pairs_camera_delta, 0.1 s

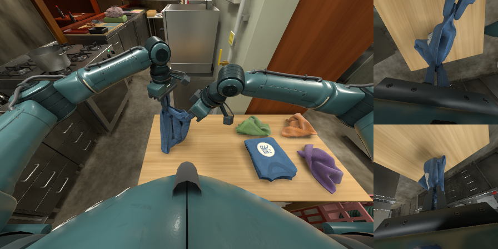R 12 -30 475, -46 37 81, -49 65 -58, 6. L -84 -73 513, 0 66 75, -49 66 -57, 7. Base. Head 0 49. Camera 1416, 0 -66 -75

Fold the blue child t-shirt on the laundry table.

R: position x=-13 y=+4 z=-5 rotation rx=-0.5 ry=+5.6 rz=+6.4 grip=+1 | L: position x=-4 y=-6 z=+4 rotation rx=+0.0 ry=+5.6 rz=+6.4 grip=-3 | base forward=+0 left=+0 turn_left=+0.0 | head pan=+0.1 tilt=+0.0
